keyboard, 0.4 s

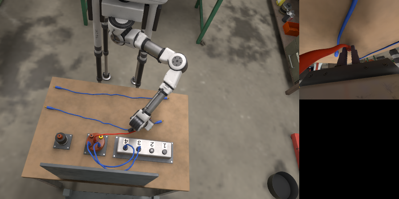R 192 1231 481, 38 82 42, -76 1 65, 13. Base. Camera 1256, 14 88 44, 99 -16 0

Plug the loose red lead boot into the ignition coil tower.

> a49 r51 k8 e2 l7 x13
